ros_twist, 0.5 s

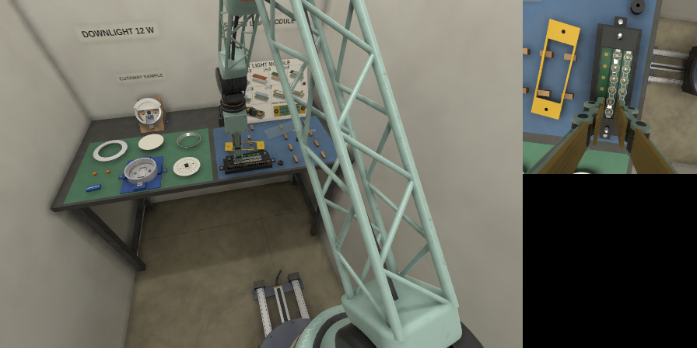R 792 139 68, 0 1 -100, -100 1 0, 21. Camera 57 193 755, 65 -14 -74, -21 -98 0

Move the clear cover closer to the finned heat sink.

twist: {linear: {x: 0.025, y: -0.031, z: 0.043}, angular: {x: -0.19, y: -0.03, z: 0.06}}
gripper: {position: 0.061}
